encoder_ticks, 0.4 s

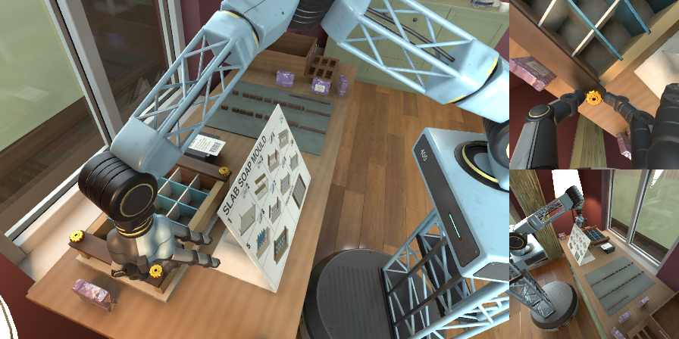R joints 16 67 58 89 -63 62 -146, 762 249 120, 0 0 -100, -90 -44 0, 30, tips 0 -28 176, 30 121 160, 0 25 178, -30 124 157. Torso joints 603. Base. Camera 549 500 726, 4 -70 -72, -99 -12 6
2225,2808,2713,3063,1329,2749,388,30,0,-28,176,30,121,160,0,25,178,-30,124,157,603,0,0,2048

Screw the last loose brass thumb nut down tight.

2144,2721,2551,3061,1491,2647,729,11,0,-22,174,30,124,158,0,16,176,-30,122,159,603,0,0,2048
